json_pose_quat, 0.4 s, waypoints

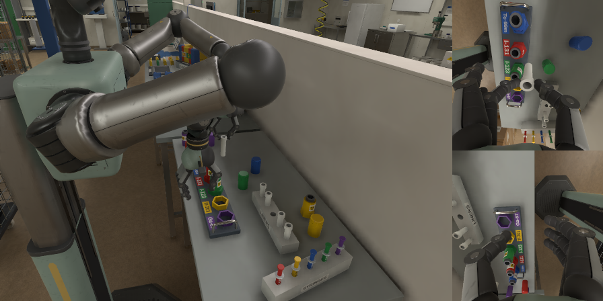R 324 -87 220, 0 0 -100, -100 -7 0, 57, tips 0 -38 145, 23 36 146, 0 37 147, -23 36 146. L 462 203 240, -5 -1 -100, 100 4 -5, 20, tips 0 19 144, 23 -78 145, 0 -18 146, -23 -80 144. Base. Camera 248 -739 721, 20 85 -49, 98 -22 2
{"right": {"position": [0.324, -0.087, 0.220], "rotation": [0.001, 0.730, -0.684, -0.001], "gripper": 0.057, "thumb": [0.000, -0.038, 0.145], "index": [0.023, 0.036, 0.146], "middle": [0.000, 0.037, 0.147], "ring": [-0.023, 0.036, 0.146]}, "left": {"position": [0.462, 0.203, 0.240], "rotation": [0.016, -0.693, -0.720, 0.020], "gripper": 0.020, "thumb": [0.000, 0.019, 0.144], "index": [0.023, -0.078, 0.145], "middle": [0.000, -0.018, 0.146], "ring": [-0.023, -0.080, 0.144]}, "base": [0.000, 0.000, 0.000]}

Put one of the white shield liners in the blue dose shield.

{"right": {"position": [0.324, -0.086, 0.220], "index": [0.023, 0.037, 0.146], "middle": [0.000, 0.036, 0.147]}, "left": {"position": [0.416, 0.299, 0.241], "rotation": [0.019, -0.696, -0.717, 0.022], "gripper": 0.005, "thumb": [0.000, 0.009, 0.141], "middle": [0.000, -0.002, 0.140], "ring": [-0.023, -0.080, 0.145]}}
